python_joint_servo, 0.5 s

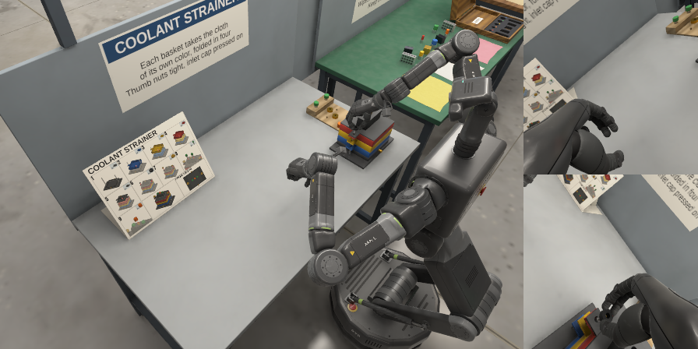R joints 134 38 -117 127 78 -56 69, 410 -77 181, 3 -4 -100, 90 43 1, 13, tips 15 33 124, 24 61 125, 6 61 125, -10 43 56, -22 42 51. L joints 54 76 -32 131 76 -80 42, 397 281 163, -1 -9 -100, -99 17 0, 28, tips 15 -25 124, 24 -68 125, 6 -69 125, -10 -40 66, -22 -39 59. Torso joints 270. Base. Camera -93 1021 1188, 45 -48 -75, -73 -68 0
right.servo_j([2.339, 0.659, -2.033, 2.223, 1.367, -0.979, 1.203])
right.gripper.move(0.013)
right.move_thumb(0.015, 0.033, 0.124)
right.move_index(0.024, 0.061, 0.125)
right.move_middle(0.006, 0.061, 0.125)
right.move_ring(-0.010, 0.043, 0.056)
right.move_little(-0.022, 0.042, 0.051)
left.servo_j([0.951, 1.322, -0.553, 2.282, 1.323, -1.391, 0.725])
left.gripper.move(0.028)
left.move_thumb(0.015, -0.025, 0.124)
left.move_index(0.024, -0.068, 0.125)
left.move_middle(0.006, -0.069, 0.125)
left.move_ring(-0.010, -0.040, 0.066)
left.move_little(-0.022, -0.039, 0.059)
torso.move(0.270)
base.move(0.000, 0.000, 0.000)

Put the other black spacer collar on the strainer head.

right.servo_j([2.337, 0.652, -2.058, 2.229, 1.340, -0.960, 1.224])
right.gripper.move(0.000)
right.move_thumb(0.015, 0.047, 0.120)
right.move_index(0.023, 0.055, 0.123)
right.move_middle(0.006, 0.054, 0.122)
right.move_little(-0.021, 0.041, 0.051)
left.servo_j([0.948, 1.322, -0.555, 2.282, 1.321, -1.389, 0.725])
left.gripper.move(0.029)
left.move_thumb(0.015, -0.026, 0.124)
left.move_middle(0.006, -0.068, 0.125)
left.move_little(-0.021, -0.039, 0.059)
